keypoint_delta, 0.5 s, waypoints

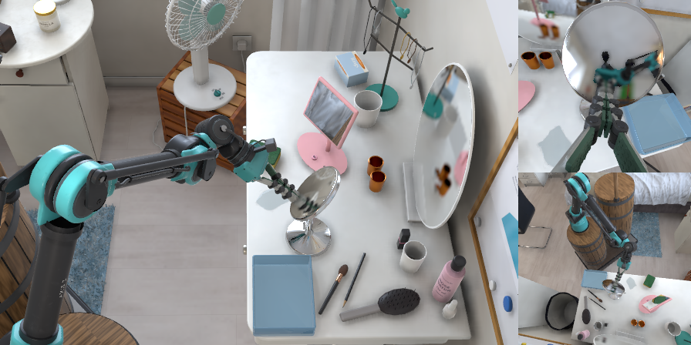R 103 1365 929, 74 62 -25, -32 0 -95, 0. Camera 1541, 1 81 59, 100 -2 0

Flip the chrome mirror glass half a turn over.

R520522493504496503501496494
